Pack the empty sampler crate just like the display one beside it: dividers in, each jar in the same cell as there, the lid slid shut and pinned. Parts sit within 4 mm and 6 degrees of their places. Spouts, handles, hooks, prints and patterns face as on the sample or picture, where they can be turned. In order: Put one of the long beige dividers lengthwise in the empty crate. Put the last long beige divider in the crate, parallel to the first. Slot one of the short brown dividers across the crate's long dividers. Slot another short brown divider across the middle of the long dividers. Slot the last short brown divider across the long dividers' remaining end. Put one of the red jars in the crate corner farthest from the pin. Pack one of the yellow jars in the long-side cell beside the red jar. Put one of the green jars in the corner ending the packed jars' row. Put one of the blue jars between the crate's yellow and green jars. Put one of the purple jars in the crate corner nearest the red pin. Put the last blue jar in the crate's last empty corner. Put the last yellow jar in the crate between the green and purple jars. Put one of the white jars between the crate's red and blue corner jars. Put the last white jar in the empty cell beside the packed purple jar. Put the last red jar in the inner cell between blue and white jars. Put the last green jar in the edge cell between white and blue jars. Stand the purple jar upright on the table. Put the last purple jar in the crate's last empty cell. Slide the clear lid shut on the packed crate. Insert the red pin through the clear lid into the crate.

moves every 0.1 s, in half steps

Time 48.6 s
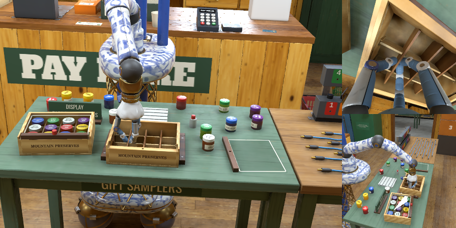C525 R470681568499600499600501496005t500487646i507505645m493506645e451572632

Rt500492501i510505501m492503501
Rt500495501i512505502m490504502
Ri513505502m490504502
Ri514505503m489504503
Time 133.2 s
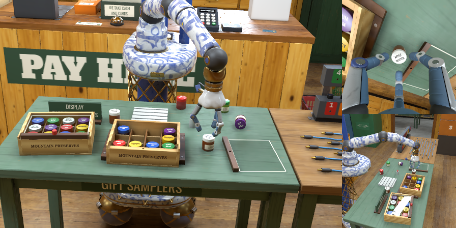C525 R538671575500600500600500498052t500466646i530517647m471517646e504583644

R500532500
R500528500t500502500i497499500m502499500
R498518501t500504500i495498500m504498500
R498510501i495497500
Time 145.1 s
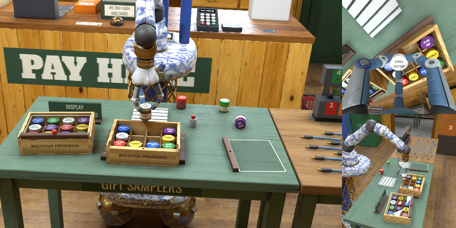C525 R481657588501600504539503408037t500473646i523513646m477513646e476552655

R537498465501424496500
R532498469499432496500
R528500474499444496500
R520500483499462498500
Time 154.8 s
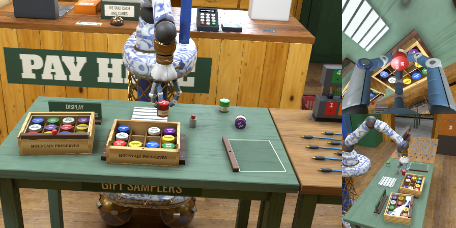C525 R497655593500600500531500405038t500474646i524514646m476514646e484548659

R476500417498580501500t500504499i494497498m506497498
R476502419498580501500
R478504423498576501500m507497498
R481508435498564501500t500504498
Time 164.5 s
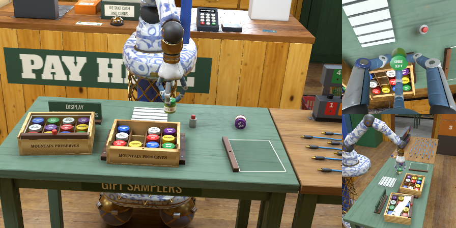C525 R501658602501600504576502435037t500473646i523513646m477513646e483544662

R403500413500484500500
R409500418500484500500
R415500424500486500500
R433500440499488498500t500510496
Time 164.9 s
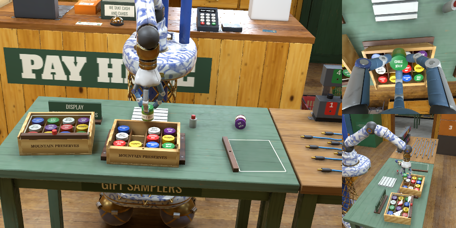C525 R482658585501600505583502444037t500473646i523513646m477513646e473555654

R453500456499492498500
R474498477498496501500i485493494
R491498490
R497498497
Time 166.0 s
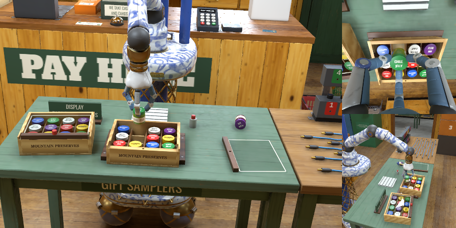C525 R477658580501600505584502446037t500473646i523513646m477513646e470560651

R499528503501500502500
R498544501
R500554500
R500554500
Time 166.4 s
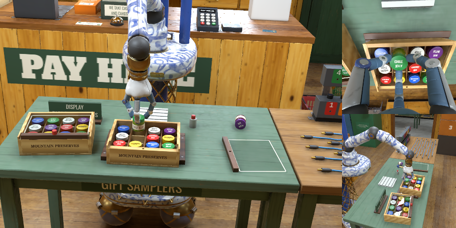C525 R476666581500600505584503446037t500473646i523513646m477513646e470564648

R500550500
R500538500
R500524500
R501514502
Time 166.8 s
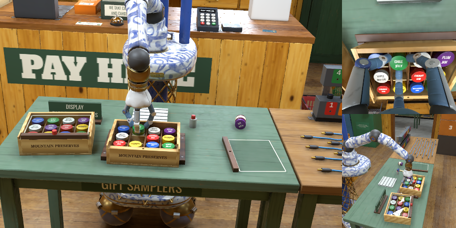C525 R476675581500600505584503446037t500473646i523513646m477513646e470569646

R500508500t500508497i489494495m512494495
R500506500t500503499i496498499m504498499
Rt500499500i501500500m499500500
Rt500499500i501501500m499501500
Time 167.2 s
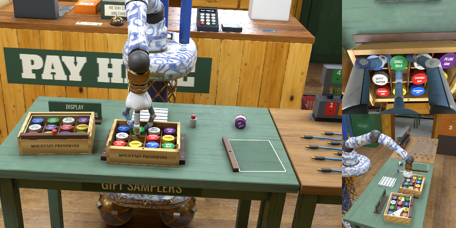C525 R476677581500600505584503446039t500472646i524513646m476514646e470570645

Rt500498500i501501500m499501500
Rt500498500i501501500m499501500
hold
hold
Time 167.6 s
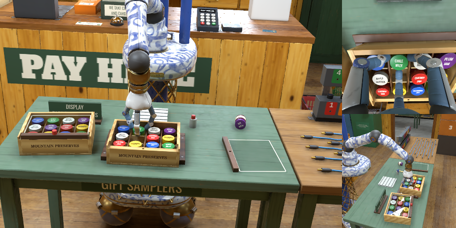C525 R476677581500600505584503446043t500470646i525515646m475515646e470570645

hold
R500492500t500501500
R500480500
R500458500
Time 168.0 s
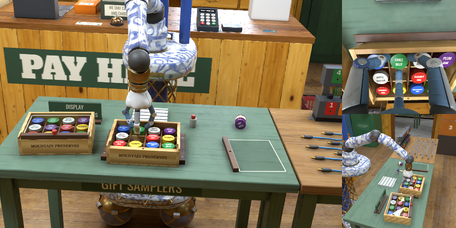C525 R476675581500600505584503446043t500470646i526515646m475515646e470569646

R501442502t500497500i503502500m497501500
R506442506502502499500t500491500i508505500m492505500
R517452514504504499500t500491500i508505500m492505500
R537472530508510499500
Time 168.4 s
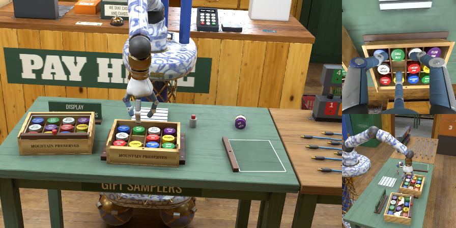C525 R478664582501600506583503445057t500463646i532518646m469518646e471562649

R557488547513516500500m497502500
R577498564519522500500e530484507
R591498574523526501500e533486506
R599500580523528501500t500499501
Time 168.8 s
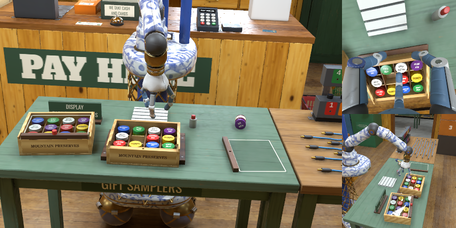C525 R493662595502598517574510434063t500461646i534520646m466520646e477558651

R602500583524530503500
R600500584527530504500
R600500584527528506500
R602500583525528507500
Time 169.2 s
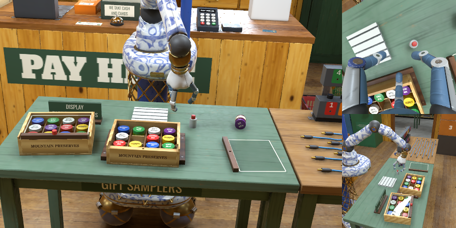C525 R515662612504594533558525422063t500460647i534520646m466520646e487556653

R602500583525528507500
R600500584526528509500
R599500582526526509500
R600500584525526511500
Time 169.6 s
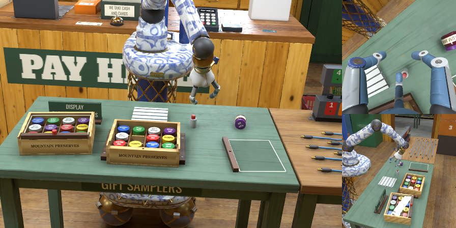C525 R536662630507587548540542418063t500460647i534520646m466520646e498557654

R600500584525526511500
R601500581525526513500
R601502581525524513500
R599506582526524515500
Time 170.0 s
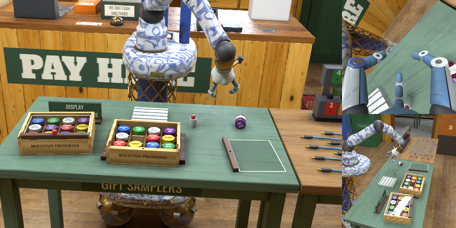C525 R558662648509578562520559422063t500460647i534520646m466520646e509561655

R599510582526522515500
R599518580524522516500
R594522577524520516500
R579524565521518514500
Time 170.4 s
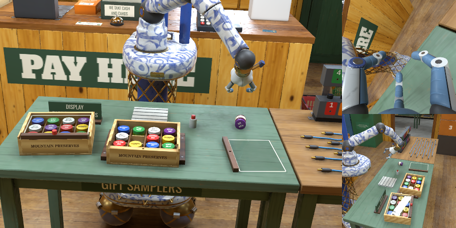C525 R579665666510567573500574432064t500460647i534520646m466520646e522571656

R562524550516514510500
R539518532508508506500
R520510517505504503500
hold
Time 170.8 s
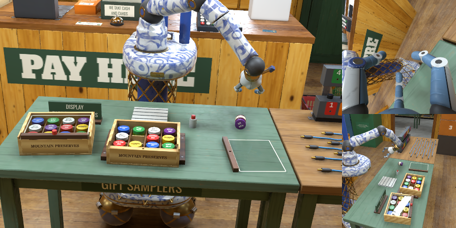C525 R588669674511562578491579439064t500460647i534520646m466520646e528578657

hold
hold
R500500500
hold
B503499500
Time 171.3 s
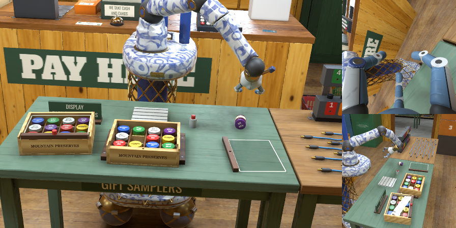C525 R588669674512561578491579439064t500460647i534520646m466520646e528578657

B509498500
B516496500
B523495500
B528493500
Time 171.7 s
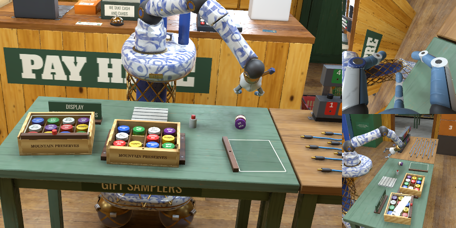C525 R587669668512561578491579439064t500460647i534520646m466520646e527578651

B533492500
B537491500
B541490500
B544489500
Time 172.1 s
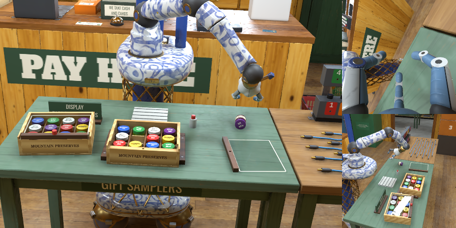C525 R584669655512561578491579439064t500460647i534520646m466520646e523578636

B545489500
B546489500
B545489500
B543490500
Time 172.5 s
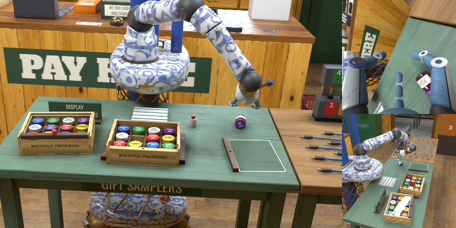C525 R579669636512561578491579439064t500460647i534520646m466520646e518578617

B540490500
B537491500
B533492500
B527494500
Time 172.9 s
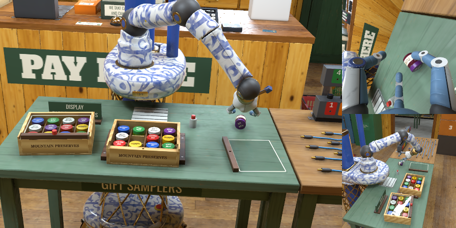C525 R574669619512561578491579439064t500460647i534520646m466520646e514578601

B521495500
B515496500
B509498500
hold
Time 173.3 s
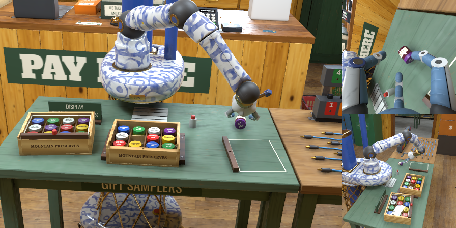C525 R572669611512561578491579439064t500460647i534520646m466520646e512578594

hold
hold
hold
hold
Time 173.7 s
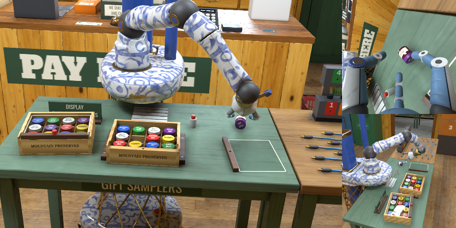C525 R572669611512561578491579439064t500460647i534520646m466520646e512578594

hold
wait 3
R500502500
R501504502
R500512506
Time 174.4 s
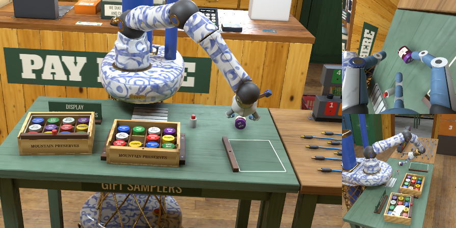C525 R572669611512561578491579439064t500460647i534520646m466520646e512578594

R502520512
R503528516
R504536518500502500500
R502540520
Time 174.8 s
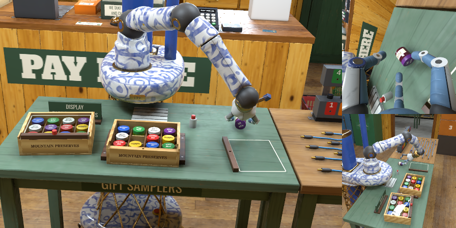C525 R573675614512561578491579439064t500460647i534520646m466520646e514582594

R502538520
R503532516
R502524512t500504500i498499501m502499501
R500516506t500509500i493496501m506496501
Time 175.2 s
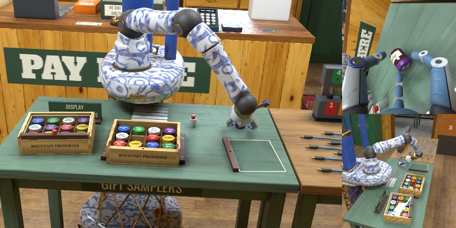C525 R573682617512561578491579440063t500460647i534520646m466520646e515586594

R499508504t500513499i490494500m510494500
Rt500512500i489493500m511494500
Rt500503499i496497499m504498499
Rt500504498i491496496m508496496
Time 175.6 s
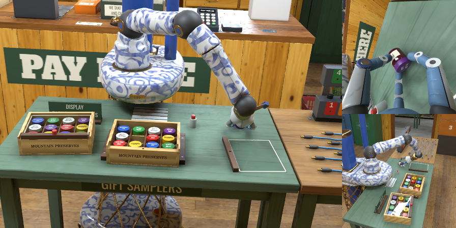C525 R573684618512561578491579439043t500474647i527514648m473515647e516586594

Rt500508496i485493493m515492493
Rt500510495i482491492m518491492
Rt500508497
hold
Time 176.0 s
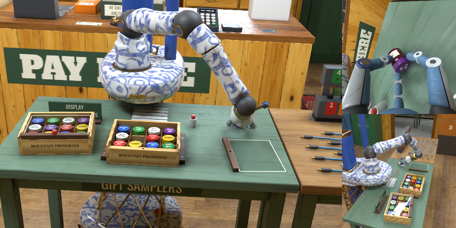C525 R573683618512561578491579439038t500477644i526512646m474513645e516586594

Rt500506498i482494493
hold
hold
R500498500
R500494500m518494494
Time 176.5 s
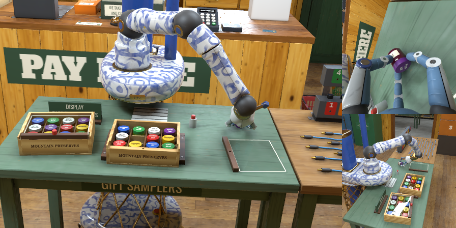C525 R573683618512561578491579439038t500477644i526512646m473513645e516586594

R500486500498500501500
R498480501496500501500
R498478501490500501500m518494493
R496478499482498502500
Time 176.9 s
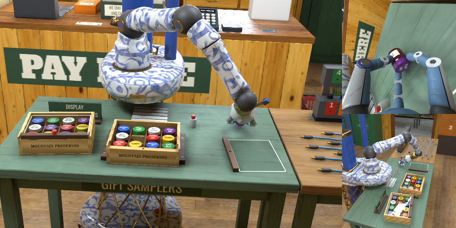C525 R573680618512564576490577437038t500478644i526512646m474513646e515581595

R491482499471496503500
R489486499465496503500
R492488501461496504500i481495493
R492488501459496504500m518495493
